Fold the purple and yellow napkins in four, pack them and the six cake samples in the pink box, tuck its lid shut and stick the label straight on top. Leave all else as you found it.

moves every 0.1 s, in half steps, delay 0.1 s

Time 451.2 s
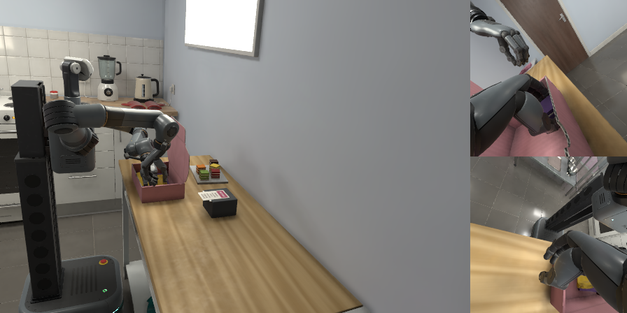C519 R439636551536593507407535508027t517525623i525568624m506568624r485569621e375567501 L421665588511596475460527587038t517483624i526428625m506429625r487459561e377625705

Lt500497500m500502499
Lt500499500i500501500m500501500
Lt500501500i500499500m500499500
Lt500501500i500498500m500498500
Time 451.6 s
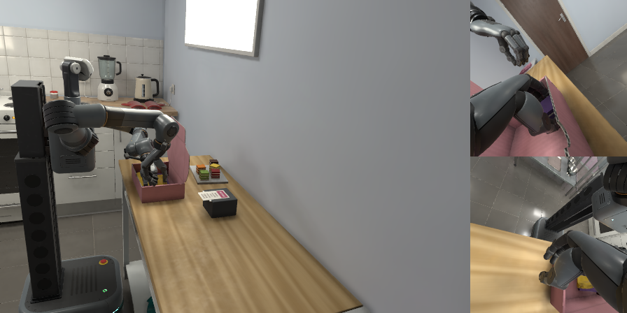C519 R439636551536593507407535508027t517525623i525568624m506568624r485569621e375567501 L421665588511596475460527588039t517483624i526428625m506429625r487459561e377625705

Lt500502500i500497500m500497500
Lt500503500i500497500m500497500
Lt500505500i501494500m500493500r500500501
Lt500506500i501493500m500492500r500501503
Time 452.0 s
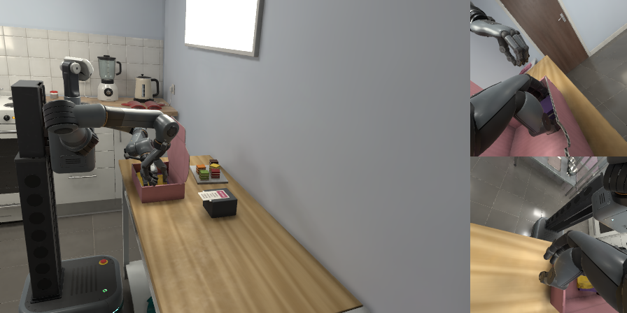C519 R439636551536593507407535508027t517525623i525568624m506568624r485569621e375567501 L421665588511596475460527588044t517485624i526425625m506426625r487459561e377625705

Lt500503500r500501504
Lt500501500r500501504
Lt500499500m500498499
L498500501
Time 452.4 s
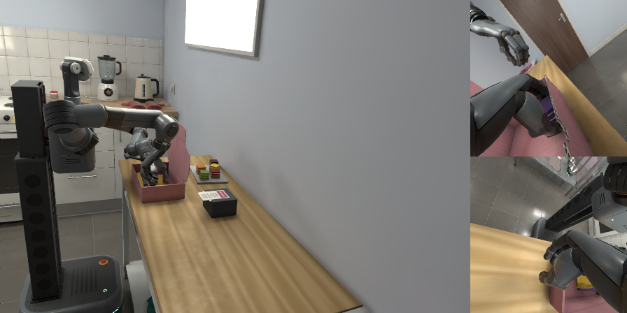C519 R439636551536593507407535508027t517525623i525568624m506568624r485569621e375567501 L421665588512596475460527588055t517490624i527418625m506418625r487460565e377625705

hold
L499500503
Lm500501500
hold
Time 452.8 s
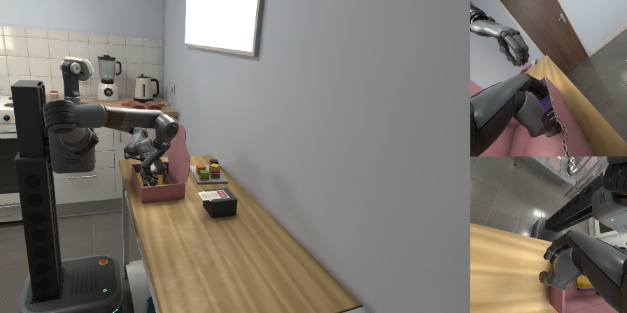C519 R439636551536593507407535508027t517525623i525568624m506568624r485569621e375567501 L421665588512596475460527588055t517489624i527418625m506417624r487460566e376625705

hold
L498496501491500497500
L499492503484500494500
L498492504481500493500
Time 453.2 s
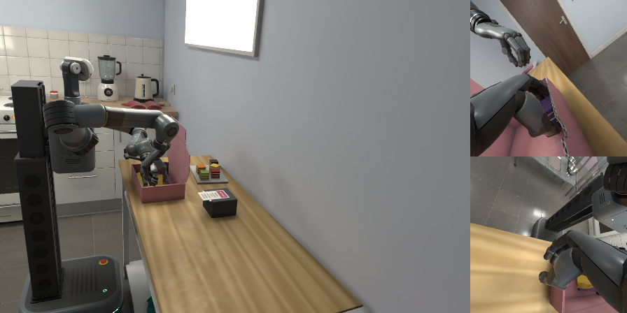C519 R439636551536593507407535508027t517525623i525568624m506568624r485569621e375567501 L421665588513595471461532586055t517489624i527418625m506418624r487460566e375626706

L498492504480500492500t500499500
L497492507479500490500
L497492509479500490500
L497496507479500490500t500496500i500502500m500502500r500500499
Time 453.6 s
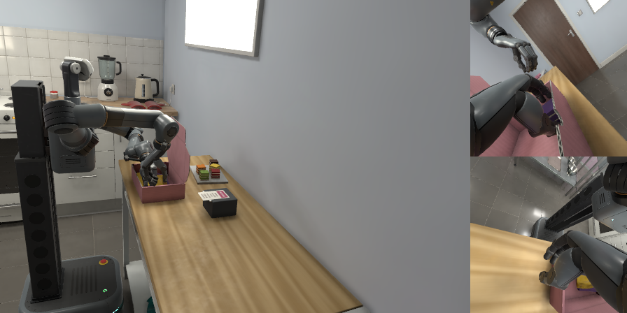C519 R439636551536593507407535508027t517525623i525568624m506568624r485569621e375567501 L420663589519588457463547580054t517488624i527418625m506418624r487460566e368634710

L501498502482498491500t500498500r500500501
L504500492489498495500t500497500m500501500r500499500
L506502484t500496500i500502500m500502500r500500498
L506502484t500499500i500501500m500500501r500500501
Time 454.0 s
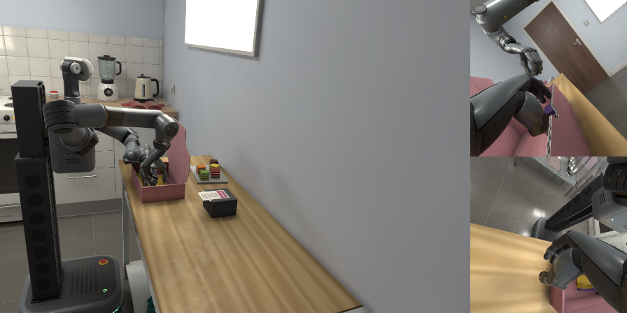C519 R439636551536593507407535508027t517525623i525568624m506568624r485569621e375567501 L421662588524582448466557575050t517486624i527420625m506420624r487460566e362642710

L503502491t500497500i500502500m500502500r500500499
Lt500501500i500501500m500501500r500500502
Lm500501500
Lr500500501
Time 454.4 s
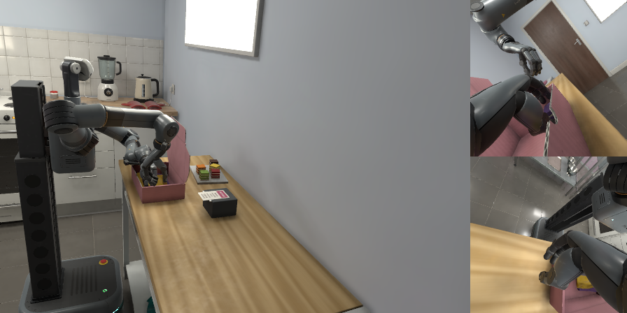C519 R439636551536593507407535508027t517525623i525568624m506568624r485569621e375567501 L421663586523582449466557575047t517484624i526421625m506421624r487460566e363643708

Lt500501500
L500498500t500501500i500499500m500499500
L500492500501502502500
L499486503507500503500t500502500
L499480506511500505500i500499500m500499500
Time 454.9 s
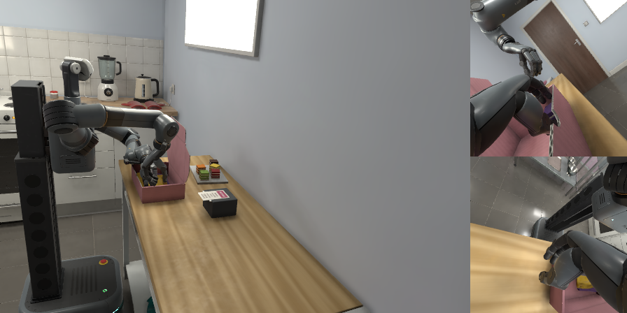C519 R439636551536593507407535508027t517525623i525568624m506568624r485569621e375567501 L421662586523583449466556576049t517485624i526421625m506420625r487460567e364642708

L497474507514500507500t500502500i500498500m500498500
L498462511517500508500e537424512
L499452517520500508500t500502500i500498500m500498500e536406514
L498446526521500510500
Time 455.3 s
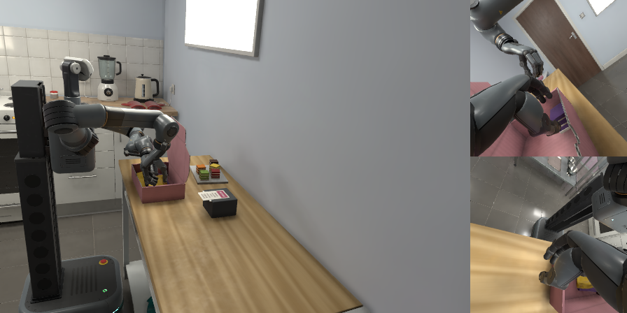C519 R439636551536593507407535508027t517525623i525568624m506568624r485569621e375567501 L421655589519589459462545581052t517487624i527419625m506419625r487460567e370630710

L496444534521500510500t500502500i500498500m500498500
L493446548517502508500t500502500
L492450560511502505500t500502500i500498500m500498500
L492456560507500503500
